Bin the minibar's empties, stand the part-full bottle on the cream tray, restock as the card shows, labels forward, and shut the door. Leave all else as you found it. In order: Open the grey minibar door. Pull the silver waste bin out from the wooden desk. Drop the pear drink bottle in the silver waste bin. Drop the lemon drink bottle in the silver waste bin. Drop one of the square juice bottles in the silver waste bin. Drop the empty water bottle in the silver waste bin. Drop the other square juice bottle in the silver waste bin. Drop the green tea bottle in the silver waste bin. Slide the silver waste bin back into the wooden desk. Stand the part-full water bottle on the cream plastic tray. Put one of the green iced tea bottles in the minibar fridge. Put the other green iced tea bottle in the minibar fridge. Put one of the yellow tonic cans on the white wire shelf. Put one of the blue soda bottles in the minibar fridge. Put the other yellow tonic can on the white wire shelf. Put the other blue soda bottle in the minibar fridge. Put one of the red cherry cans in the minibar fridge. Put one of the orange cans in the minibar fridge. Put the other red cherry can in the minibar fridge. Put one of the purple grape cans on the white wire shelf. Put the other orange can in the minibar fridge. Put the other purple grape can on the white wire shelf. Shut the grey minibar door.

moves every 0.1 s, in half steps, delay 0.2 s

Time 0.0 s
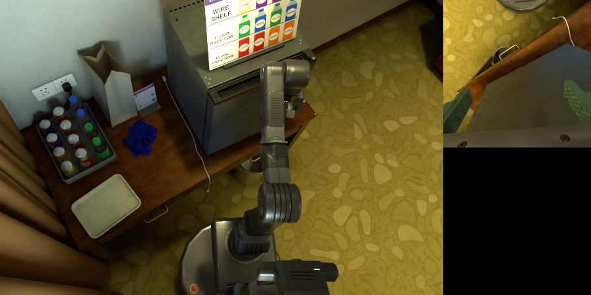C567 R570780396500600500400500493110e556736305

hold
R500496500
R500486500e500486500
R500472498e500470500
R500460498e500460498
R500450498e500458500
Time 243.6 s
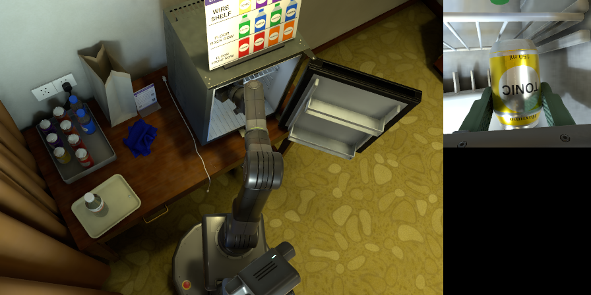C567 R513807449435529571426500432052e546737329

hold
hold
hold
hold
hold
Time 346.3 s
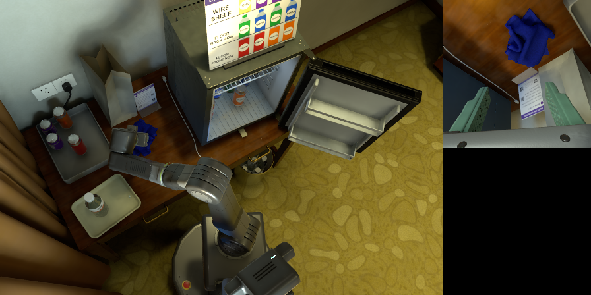C567 R439836392506589545400501510065e506744322

R374534501502498501500
R376542502502496501500
R377548504502496501500
R379550505502494501500
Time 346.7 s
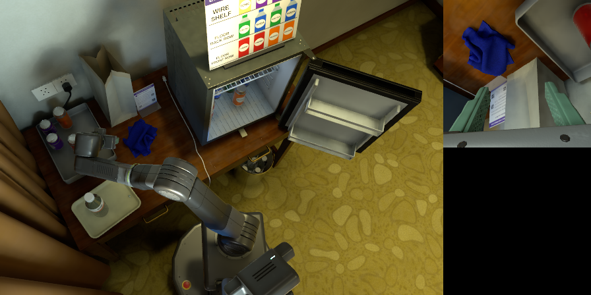C567 R411844392505589546400501509065e483757326

R385550507502494501500
R395548506500494503500
R419536504
R449524503
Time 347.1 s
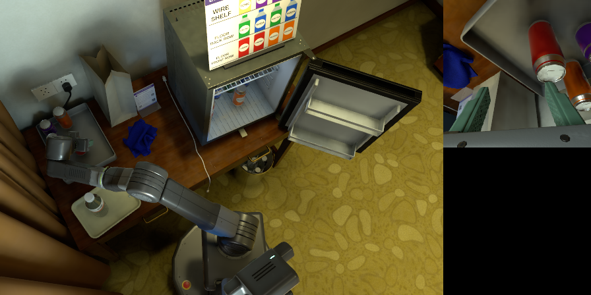C567 R385855393503588547400501506065e463776329

R477510501500498500500
R493502500
hold
R503498500
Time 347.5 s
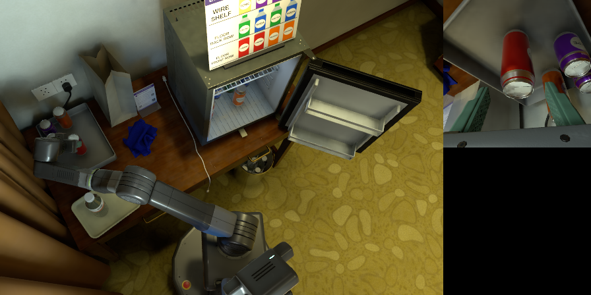C567 R378858394503588547400501505065e458784329

hold
hold
R503496502
hold
hold
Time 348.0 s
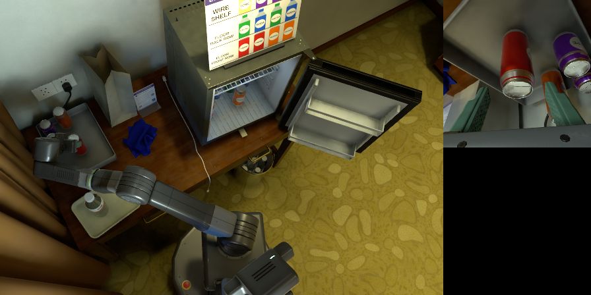C567 R378858394503588547400501505065e458784330

R503498500
hold
hold
R504516508
R503534517
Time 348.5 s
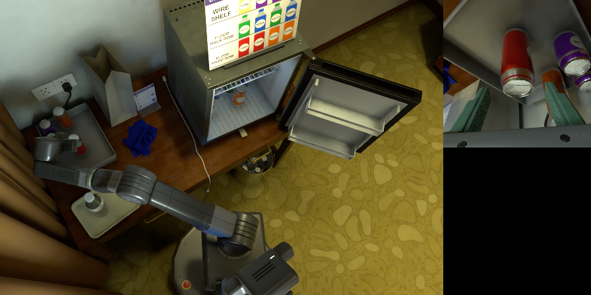C567 R378858394503588547400501505065e458784330

R501546526
R503548527
R504542522
R503530517
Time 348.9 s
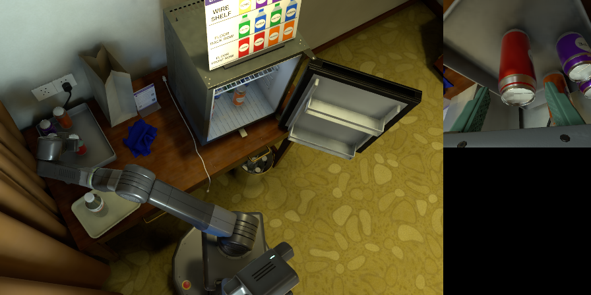C567 R378866398503588547400501505065e456789333

R501516508
hold
hold
R503496500
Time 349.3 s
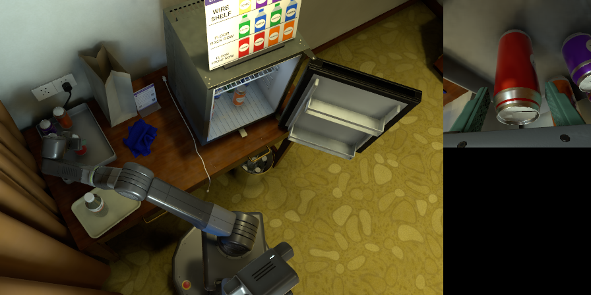C567 R378872401503588547400501505065e455791334

R503496500502500501481
hold
hold
hold
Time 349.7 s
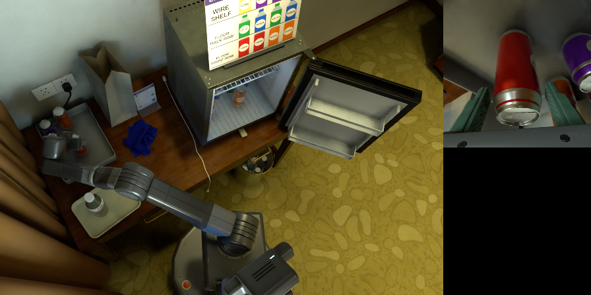C567 R378872401502588547400500505065e455791334

hold
hold
hold
R503500500500500500493
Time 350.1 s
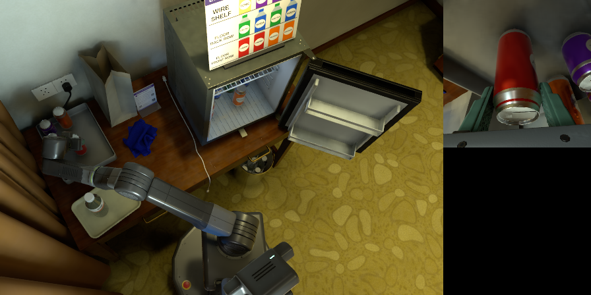C567 R378872401502588547400500505052e455791334

R503500500500500500504
hold
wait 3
R503478500
R503454500499500502500
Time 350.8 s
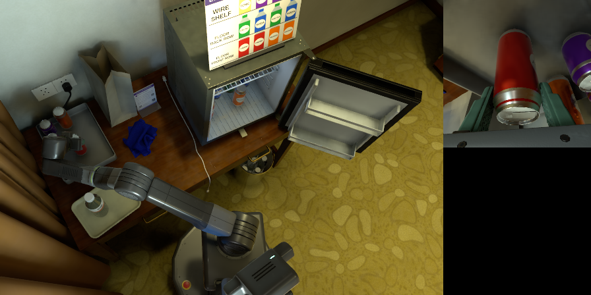C567 R378872401502588547400500505052e455791334

R506428499499498502500
R515420496500492500500
R543434491500474500500
R575456484500454500500
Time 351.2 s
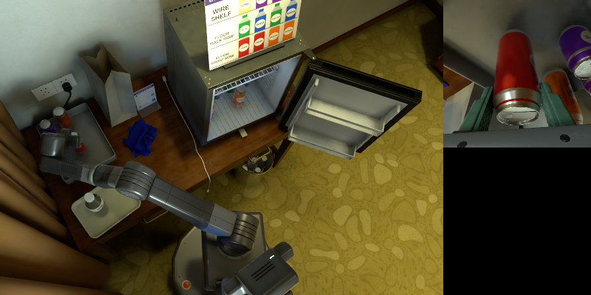C567 R379861401501588547400500503052e459784333

R604470478502440501500
R617478473500432500500
R626484471501434498500
R628488471501438498500
